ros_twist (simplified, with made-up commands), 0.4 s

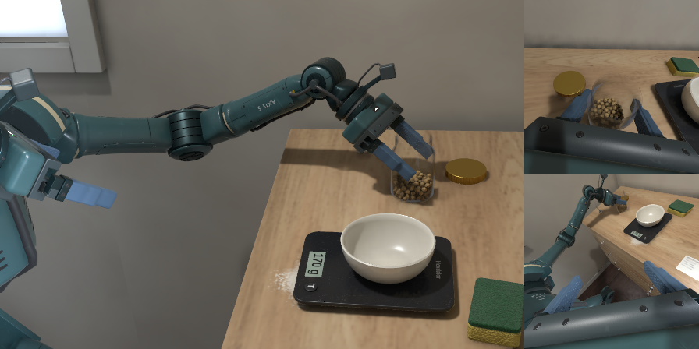R 306 -90 1143, 38 67 -64, 81 -57 -12, 110. L 704 309 945, 76 -31 -58, -37 -93 0, 71. Camera 690 -794 1572, -19 84 -50, 98 18 -8

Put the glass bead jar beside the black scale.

right_twist: {linear: {x: 0.000, y: 0.000, z: 0.000}, angular: {x: 0.00, y: 0.00, z: 0.00}}
right_gripper: {position: 0.110}
left_twist: {linear: {x: -0.010, y: -0.004, z: 0.026}, angular: {x: 0.00, y: 0.00, z: 0.00}}
left_gripper: {position: 0.055}
